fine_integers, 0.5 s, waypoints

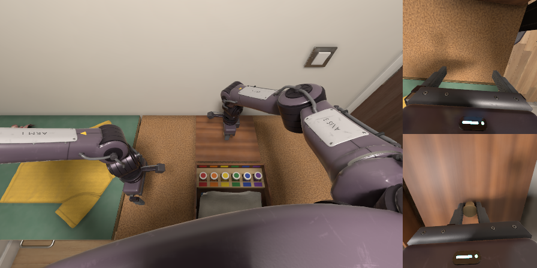R 572 -250 35, 0 1 -100, 97 -23 -1, 29. L 372 140 137, 0 0 -100, -97 23 0, 110. Base. Camera 127 -16 799, 53 -13 -84, -23 -97 0
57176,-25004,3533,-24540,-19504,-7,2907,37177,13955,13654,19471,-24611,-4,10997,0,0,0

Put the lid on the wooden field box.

55382,-24627,10235,-24516,-19650,-51,0,37130,13873,13687,19475,-24617,-7,10997,-31,26,2
